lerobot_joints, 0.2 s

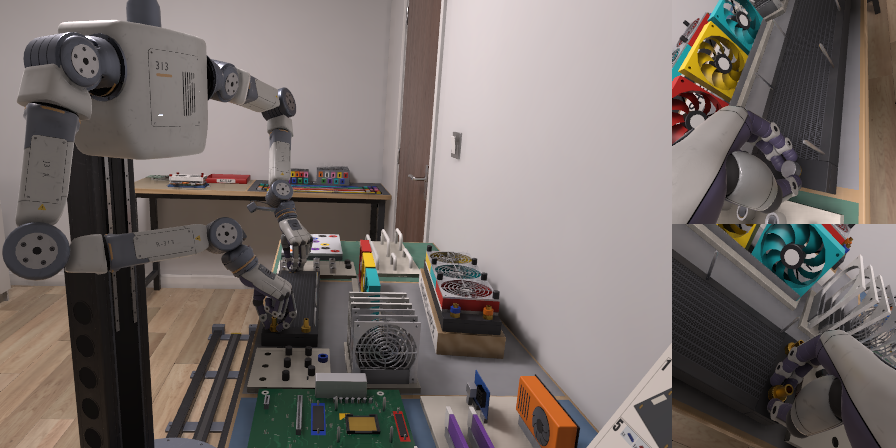R joints 5 23 -52 108 -2 -61 36, 393 -31 846, 0 0 -100, 92 40 0, 11, tips 15 34 124, 24 60 125, 6 60 125, -10 40 58, -21 40 52. L joints -11 83 -61 118 -42 -19 97, 247 336 847, 0 1 -100, -86 51 0, 11, tips 16 -33 124, 23 -60 125, 6 -59 125, -9 -40 59, -21 -40 53. Torso joints 861. Base. Camera 888 -906 1299, -37 90 -22, 92 39 3
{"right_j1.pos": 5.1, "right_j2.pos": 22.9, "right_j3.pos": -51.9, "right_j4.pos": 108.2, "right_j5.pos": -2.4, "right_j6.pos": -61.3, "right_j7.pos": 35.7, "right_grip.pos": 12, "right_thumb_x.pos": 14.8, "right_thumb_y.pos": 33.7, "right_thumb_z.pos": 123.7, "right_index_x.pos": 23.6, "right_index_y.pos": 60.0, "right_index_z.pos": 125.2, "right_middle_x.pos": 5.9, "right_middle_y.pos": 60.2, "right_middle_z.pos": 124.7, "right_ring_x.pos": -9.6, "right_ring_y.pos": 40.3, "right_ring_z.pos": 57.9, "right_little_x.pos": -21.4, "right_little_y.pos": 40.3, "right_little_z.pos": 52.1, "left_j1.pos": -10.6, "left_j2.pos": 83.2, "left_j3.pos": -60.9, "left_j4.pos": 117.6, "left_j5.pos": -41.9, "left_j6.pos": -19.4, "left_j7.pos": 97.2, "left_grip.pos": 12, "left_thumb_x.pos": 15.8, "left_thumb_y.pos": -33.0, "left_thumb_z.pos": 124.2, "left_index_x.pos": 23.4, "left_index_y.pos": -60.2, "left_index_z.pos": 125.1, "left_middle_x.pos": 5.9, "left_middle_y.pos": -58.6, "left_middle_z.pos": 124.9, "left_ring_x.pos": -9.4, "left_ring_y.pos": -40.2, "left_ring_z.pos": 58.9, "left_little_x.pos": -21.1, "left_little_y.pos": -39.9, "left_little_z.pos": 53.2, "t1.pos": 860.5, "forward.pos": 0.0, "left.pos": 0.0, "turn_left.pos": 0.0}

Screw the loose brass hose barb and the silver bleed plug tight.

{"right_j1.pos": -1.3, "right_j2.pos": 11.7, "right_j3.pos": -47.5, "right_j4.pos": 105.8, "right_j5.pos": -23.0, "right_j6.pos": -73.9, "right_j7.pos": 54.9, "right_grip.pos": 0, "right_thumb_x.pos": 17.5, "right_thumb_y.pos": 52.4, "right_thumb_z.pos": 116.6, "right_index_x.pos": 21.9, "right_index_y.pos": 51.0, "right_index_z.pos": 122.0, "right_middle_x.pos": 5.6, "right_middle_y.pos": 50.5, "right_middle_z.pos": 120.7, "right_ring_x.pos": -9.7, "right_ring_y.pos": 40.7, "right_ring_z.pos": 57.4, "right_little_x.pos": -21.0, "right_little_y.pos": 40.2, "right_little_z.pos": 52.0, "left_j1.pos": -6.6, "left_j2.pos": 83.6, "left_j3.pos": -58.4, "left_j4.pos": 112.0, "left_j5.pos": -55.0, "left_j6.pos": 4.6, "left_j7.pos": 92.3, "left_grip.pos": 0, "left_thumb_x.pos": 16.8, "left_thumb_y.pos": -53.7, "left_thumb_z.pos": 116.4, "left_index_x.pos": 21.7, "left_index_y.pos": -50.7, "left_index_z.pos": 121.8, "left_middle_x.pos": 5.7, "left_middle_y.pos": -50.1, "left_middle_z.pos": 121.0, "left_ring_x.pos": -9.9, "left_ring_y.pos": -40.8, "left_ring_z.pos": 57.8, "left_little_x.pos": -21.1, "left_little_y.pos": -40.8, "left_little_z.pos": 51.5, "t1.pos": 860.3, "forward.pos": 0.0, "left.pos": -0.1, "turn_left.pos": 0.0}
